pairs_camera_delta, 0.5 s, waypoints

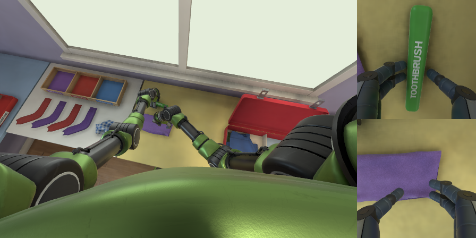R -102 37 985, 0 36 93, 98 20 -8, 44, tips 0 -31 145, 12 30 147, -12 30 146. L -162 -117 1096, 0 36 93, 35 -88 34, 35, tips 0 27 145, 12 -26 146, -12 -26 146. Base. Head -6 69. Camera 1001, 0 -36 -93

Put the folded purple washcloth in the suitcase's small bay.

R: position x=+0 y=+0 z=+0 grip=+1 thumb thumb_x=+0 thumb_y=+0 thumb_z=+0 index index_x=+0 index_y=+0 index_z=+0 middle middle_x=+0 middle_y=+0 middle_z=+0 | L: grip=-26 thumb thumb_x=+0 thumb_y=-26 thumb_z=-9 index index_x=+0 index_y=+21 index_z=-6 middle middle_x=+0 middle_y=+21 middle_z=-6 | base forward=+0 left=+0 turn_left=+0.0 | head pan=+0.1 tilt=-0.1
